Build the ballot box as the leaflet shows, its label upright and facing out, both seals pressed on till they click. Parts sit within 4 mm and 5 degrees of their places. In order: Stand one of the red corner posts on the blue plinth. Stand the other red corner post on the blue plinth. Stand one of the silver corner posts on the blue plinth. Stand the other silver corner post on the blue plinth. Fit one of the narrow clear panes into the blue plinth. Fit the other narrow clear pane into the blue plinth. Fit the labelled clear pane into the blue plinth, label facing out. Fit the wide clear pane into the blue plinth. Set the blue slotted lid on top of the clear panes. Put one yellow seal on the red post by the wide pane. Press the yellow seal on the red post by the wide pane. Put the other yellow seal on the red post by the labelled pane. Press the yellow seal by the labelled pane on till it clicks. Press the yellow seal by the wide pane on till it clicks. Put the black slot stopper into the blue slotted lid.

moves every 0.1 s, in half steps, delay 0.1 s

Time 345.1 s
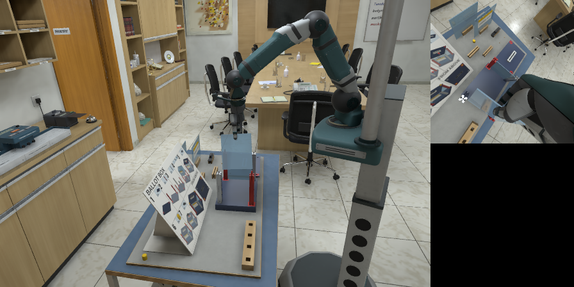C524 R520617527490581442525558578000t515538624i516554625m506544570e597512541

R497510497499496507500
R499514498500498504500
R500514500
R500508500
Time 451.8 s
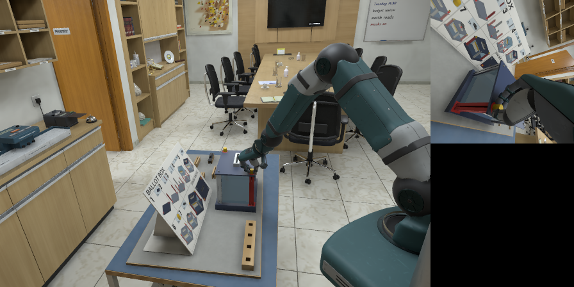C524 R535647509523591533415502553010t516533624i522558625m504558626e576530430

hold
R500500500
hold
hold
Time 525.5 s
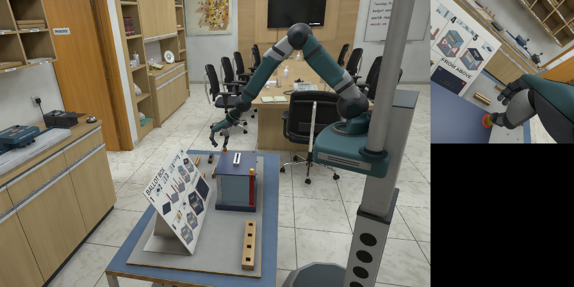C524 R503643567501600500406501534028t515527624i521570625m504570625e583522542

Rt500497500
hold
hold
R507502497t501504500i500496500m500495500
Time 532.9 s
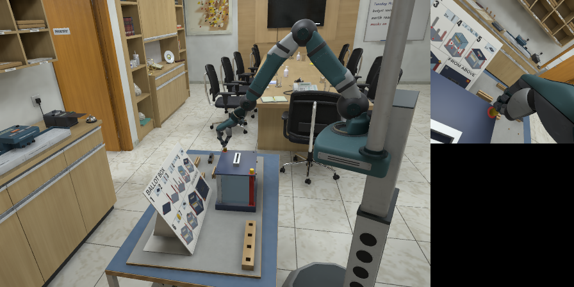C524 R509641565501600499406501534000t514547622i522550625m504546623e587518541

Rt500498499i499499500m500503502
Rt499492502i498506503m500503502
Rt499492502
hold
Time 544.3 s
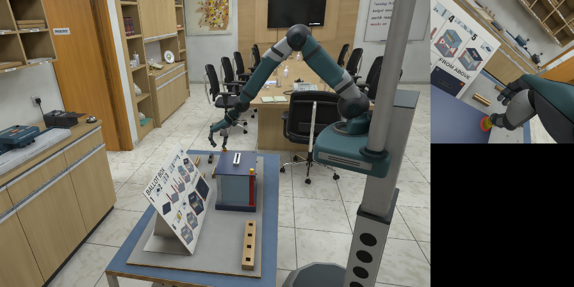C524 R502644568501600500406501534030t515525624i522569625m504570626e582523543

R504520503501500502500
R505520502t499496502
hold
R504522500
R504522500t498495501
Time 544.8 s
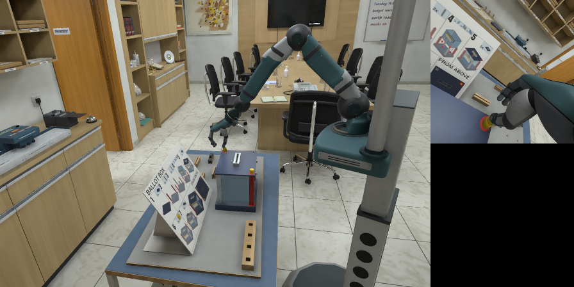C524 R502643568500600500406500535029t516525625i522569625m504570626e582523543

Rt498494501
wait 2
R504520500t498493501
R504518500
R504516500
R504514500t498493500
R504512500
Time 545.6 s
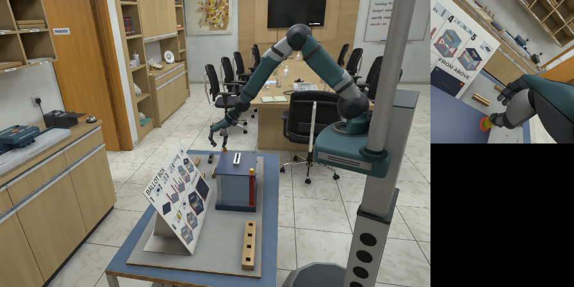C524 R502643568500600500406501535030t516525625i522569625m504570626e582522543

hold
R504510500
R504510500t498495501
hold
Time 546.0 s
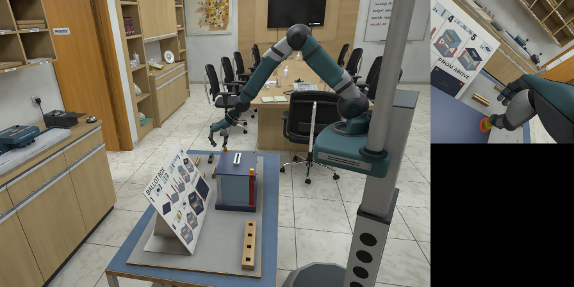C524 R502643568500600500406500535032t515523624i522569625m504570626e582522543

Rt498496501
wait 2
R504500500
R505490497t498497500
R518488491
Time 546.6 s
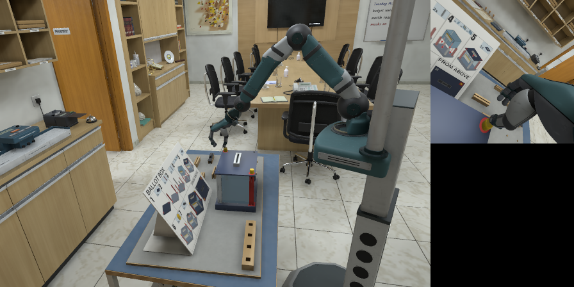C524 R502643568500600500406500535033t514521625i522569625m504570626e583522543

R532494483t501503499
R532506483t502504500
R523518489
R511526495t501502500
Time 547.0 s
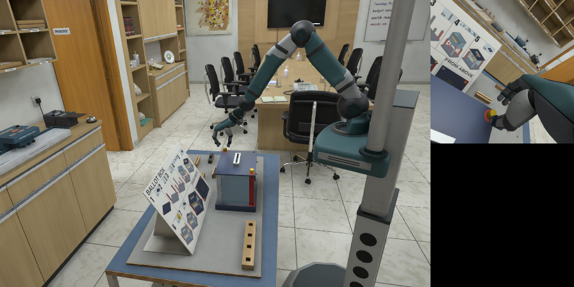C524 R507642566500600500406500534033t514522624i522569625m504570626e586519541

R504526498
R500514500
hold
R500500500
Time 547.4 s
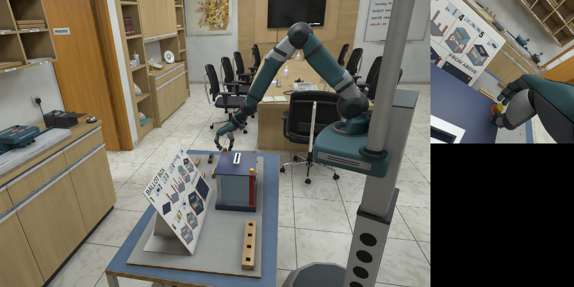C524 R509647565500600500406500534031t515524624i522569625m504570626e584521542

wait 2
Rt500505500i500496500m500494499
hold
Rt500505500m500494500
Rt500505500i500496500m500495500
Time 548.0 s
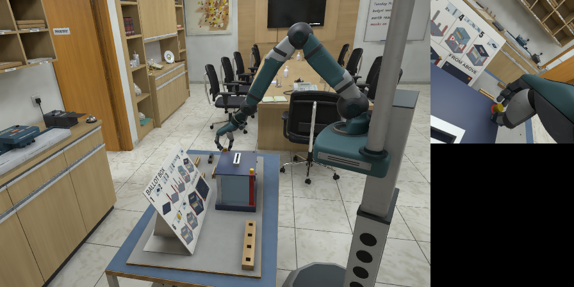C524 R509647565500600500406500534023t515528624i522566625m504565625e584521542

Rt500504500m500495500
Rt500504500i500496500m500495500
Rt500504500i500496500m500495500
Rt499500500i500496500m500499500
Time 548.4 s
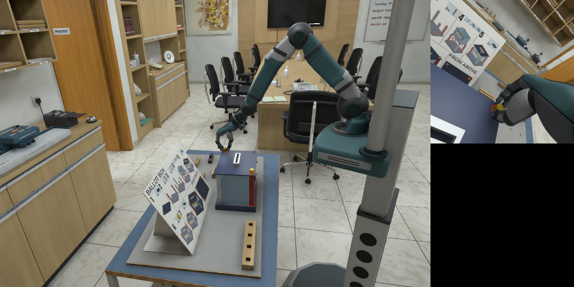C524 R509647565500600500406500534014t515532625i522562625m504560626e584521542

Ri500496500m500501499
Ri500496500
Rt500502500i499500500m500499500
Rt501507498i499499499m500497500
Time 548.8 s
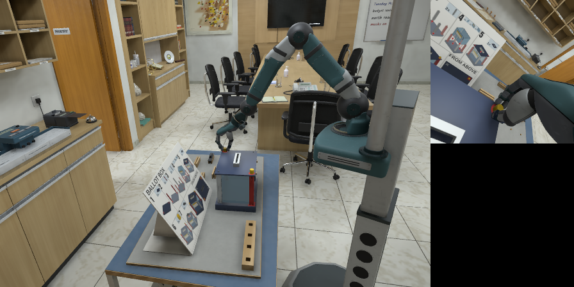C524 R509647565500600500406500534013t515531625i522558626m504560625e584521542

hold
Ri500497499
Ri500496499m500497499
Rt500505499
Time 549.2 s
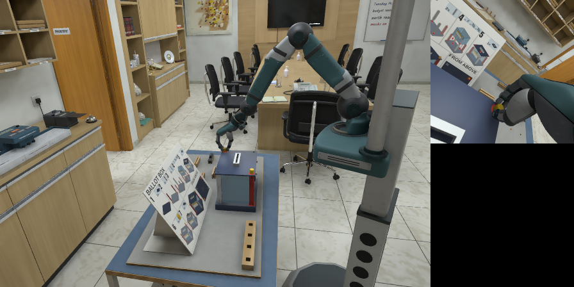C524 R509647565500600500406500534011t515533624i521559625m504560626e584521542

R500498500
Rt500506499
hold
hold
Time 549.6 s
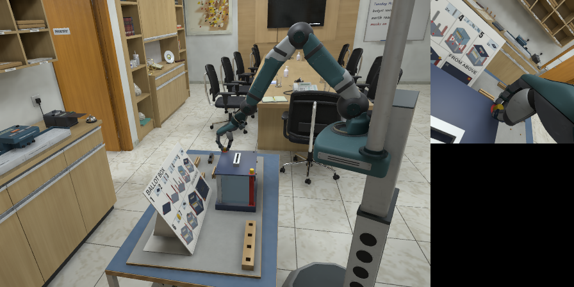C524 R509646565500600500406500534011t515533624i521559625m504559626e584521542

Ri500496499m500497498
Rt500507498
hold
hold
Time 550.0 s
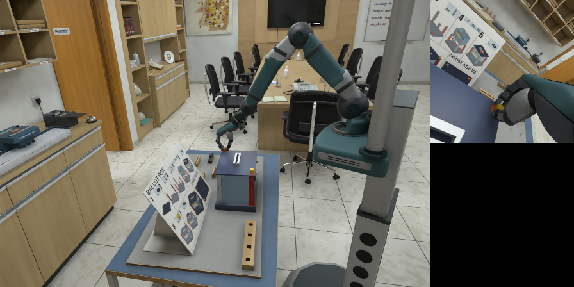C524 R509646565500600500406500534010t515533625i521558625m504559625e584521542

R500486500t500512497i499493498m501495499
R500476500t501518494i499489496m501493498
R502482499t501519493i499488495m501492497
R500496500t501520493i499487495m500491496
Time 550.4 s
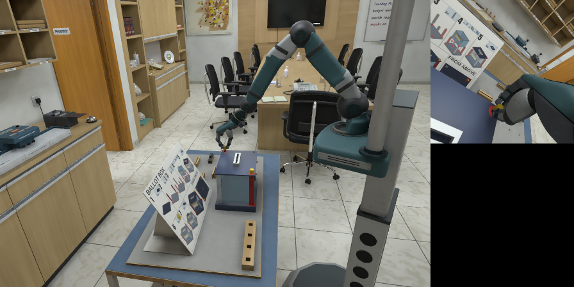C524 R509643565500600500406500534009t515534624i521558625m504559626e585520541

R498508501
R500514500t502520493
R500514500t502521492m501491496
R500512500
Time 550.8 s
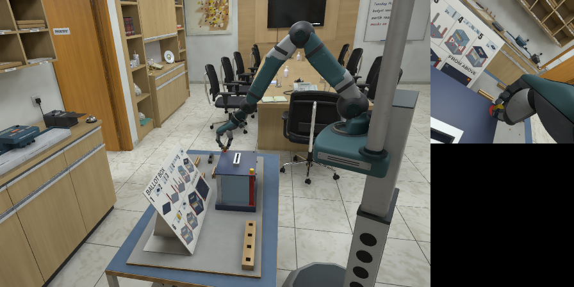C524 R509645565500600500406500534009t515534624i521557625m503558625e585520541

R500508500
hold
hold
R500506500
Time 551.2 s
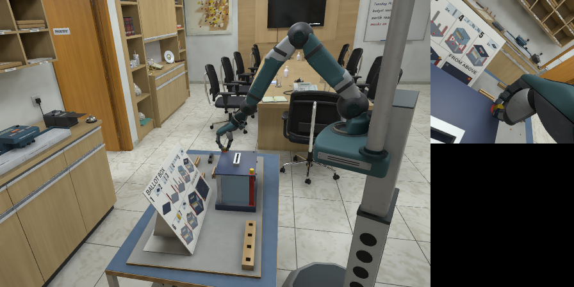C524 R509646565500600500406500534008t515534624i521558625m504559626e584521542

R500510500
R500512500
R500516500
hold
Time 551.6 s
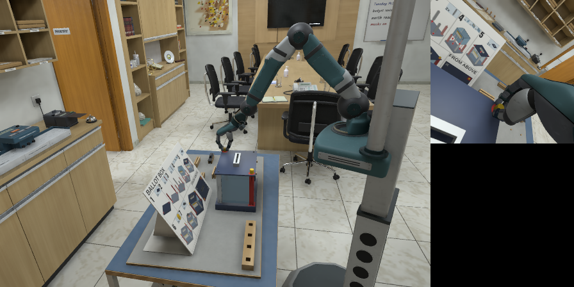C524 R509647565499600500406499534008t515534624i521557625m504558625e583521542

hold
hold
hold
Rt500520492
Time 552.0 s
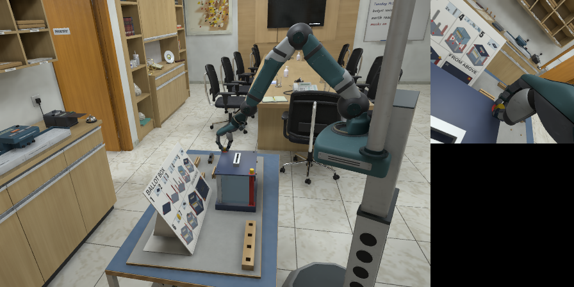C524 R509647565499600500406499534008t515535624i521557625m504558625e583522542

hold
hold
Rt502527489i499484493m501489495
R502512499t502529488i499483493m501488495
R502514499t502529487m501488494
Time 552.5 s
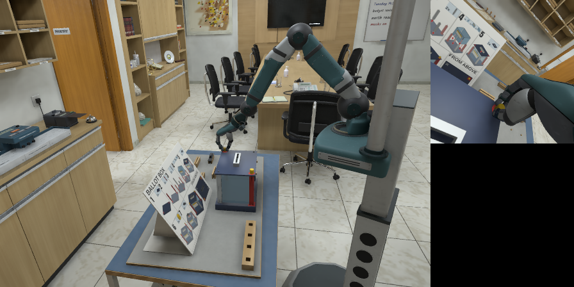C524 R509647565499600500406499534006t515535624i522555624m504558625e583522542

R502514499i498486494m501487494
R500516500
R500518500
hold
